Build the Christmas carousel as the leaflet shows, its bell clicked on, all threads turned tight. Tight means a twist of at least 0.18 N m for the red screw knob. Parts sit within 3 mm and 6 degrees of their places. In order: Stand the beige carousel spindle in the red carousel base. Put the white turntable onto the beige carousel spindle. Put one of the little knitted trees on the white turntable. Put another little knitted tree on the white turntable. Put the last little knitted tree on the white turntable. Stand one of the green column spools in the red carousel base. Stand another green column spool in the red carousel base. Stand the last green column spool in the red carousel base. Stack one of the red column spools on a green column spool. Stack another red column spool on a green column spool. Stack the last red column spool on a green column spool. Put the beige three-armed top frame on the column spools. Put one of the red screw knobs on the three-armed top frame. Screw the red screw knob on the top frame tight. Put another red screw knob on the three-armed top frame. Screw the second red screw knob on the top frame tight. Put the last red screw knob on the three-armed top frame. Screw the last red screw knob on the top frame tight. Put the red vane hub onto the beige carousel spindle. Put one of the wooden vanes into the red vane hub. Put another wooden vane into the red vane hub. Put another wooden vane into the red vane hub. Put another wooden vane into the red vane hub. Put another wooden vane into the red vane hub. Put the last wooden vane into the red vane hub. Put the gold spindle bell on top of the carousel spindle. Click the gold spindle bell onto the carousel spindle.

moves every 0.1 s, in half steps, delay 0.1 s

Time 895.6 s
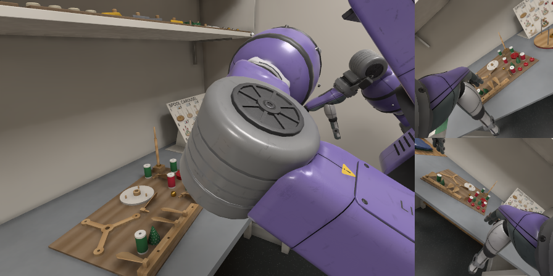C519 R578558423500600500412500548096t515488623i521606624m504606625r487607622e658556421 L515549376500600500588500452096t515512623i521394624m504394625r487393622e506517297

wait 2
R500502500
Re506496496 L500502500e498496500
Le498492498
Re510490493 Le498490498
Re512488493 Le498492498
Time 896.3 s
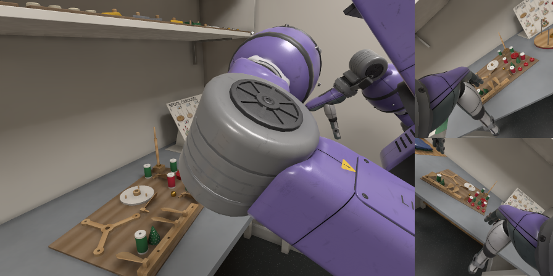C519 R578558423500600500412500548096t515488623i521606624m504606625r487607622e659555420 L515549376500600500588500452096t515512623i521394624m504394625r487393622e506516296

Re513484491 Le498488498
Re513484491 Le498486498
R500502500e515482489 L500502500e496484498
Re515480489 Le496482498
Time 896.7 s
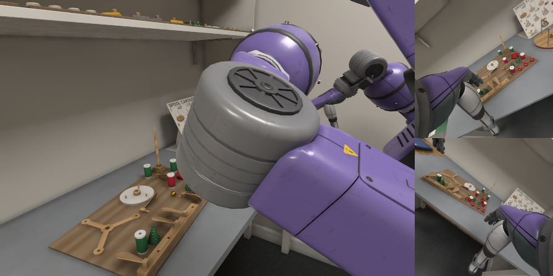C519 R578558423500600500412500548096t515488623i521606624m504606625r487607622e662551418 L515549376500600500588500452096t515512623i521394624m504394625r487393622e505513296

Re517478487 Le498480498
Re517474487 Le498480498
Re517474487 Le498480498
Re517474487 Le498478498
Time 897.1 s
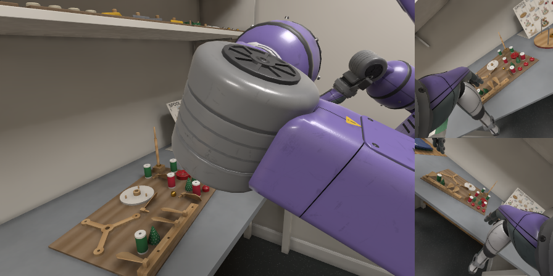C519 R578558423500600500412500548096t515488623i521606624m504606625r487607622e666546415 L516549376500600500588500452096t515512623i521394624m504394625r487393622e505508296

Re517470487 Le498478498
Re517468487 L500502500e500476498
Re515470487 Le500478498
Re515466487 Le500476498
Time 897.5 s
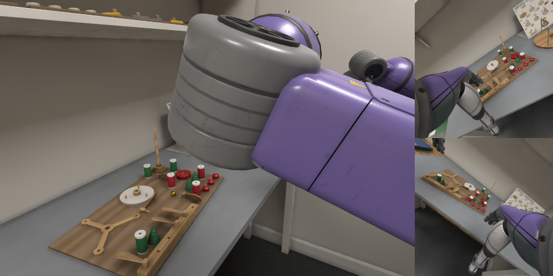C519 R578558423500600500412500548096t515488623i521606624m504606625r487607622e669539413 L516549376500600500588500452096t515512623i521394624m504394625r487393622e505503295

Re515460487 Le502472498
Re515458489 Le504472498
Re513462491 L500502500e504474500
Re513464491 Le506474498
